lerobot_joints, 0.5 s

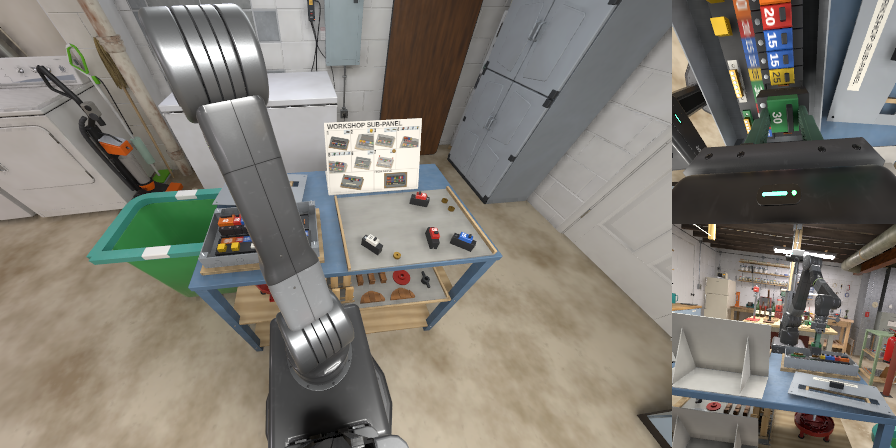R joints -22 31 90 0 59 115, 514 113 146, 0 0 -100, 100 -6 0, 40. Torso joints 457. Camera -90 -14 667, 66 -12 -74, -18 -98 0
{"j1.pos": -22.0, "j2.pos": 31.4, "j3.pos": 90.0, "j4.pos": -0.2, "j5.pos": 58.8, "j6.pos": 115.5, "grip.pos": 36, "t1.pos": 456.9}

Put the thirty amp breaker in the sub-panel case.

{"j1.pos": -22.3, "j2.pos": 35.7, "j3.pos": 91.9, "j4.pos": -0.2, "j5.pos": 52.6, "j6.pos": 115.8, "grip.pos": 0, "t1.pos": 457.0}
